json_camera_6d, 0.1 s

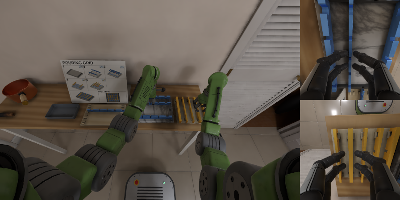R 329 54 772, 1 59 81, -100 -1 1, 22, tips 18 -19 146, 18 19 146, -18 19 146, -18 -19 147. L 3 11 821, 0 60 80, -2 80 -60, 11, tips 19 14 145, 18 -13 146, -18 -12 146, -18 14 145. Base. Camera 720, 0 -60 -80
{"right": {"position": [0.329, 0.054, 0.772], "rotation": [-0.010, 0.807, -0.591, -1.000, -0.005, 0.010], "gripper": 0.022, "thumb": [0.018, -0.019, 0.146], "index": [0.018, 0.019, 0.146], "middle": [-0.018, 0.019, 0.146], "ring": [-0.018, -0.019, 0.147]}, "left": {"position": [0.003, 0.011, 0.821], "rotation": [1.000, 0.020, -0.009, -0.022, 0.800, -0.599], "gripper": 0.011, "thumb": [0.019, 0.014, 0.145], "index": [0.018, -0.013, 0.146], "middle": [-0.018, -0.012, 0.146], "ring": [-0.018, 0.014, 0.145]}, "base": [0.000, 0.000, 0.000]}

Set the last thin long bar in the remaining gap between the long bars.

{"right": {"position": [0.329, 0.054, 0.772], "rotation": [-0.010, 0.807, -0.591, -1.000, -0.005, 0.010], "gripper": 0.022, "thumb": [0.018, -0.019, 0.147], "index": [0.018, 0.019, 0.146], "middle": [-0.018, 0.019, 0.146], "ring": [-0.018, -0.019, 0.146]}, "left": {"position": [-0.017, 0.008, 0.810], "rotation": [1.000, 0.020, -0.009, -0.021, 0.799, -0.601], "gripper": 0.020, "thumb": [0.019, 0.018, 0.146], "index": [0.018, -0.018, 0.146], "middle": [-0.018, -0.017, 0.147], "ring": [-0.018, 0.017, 0.146]}, "base": [0.000, 0.000, 0.000]}
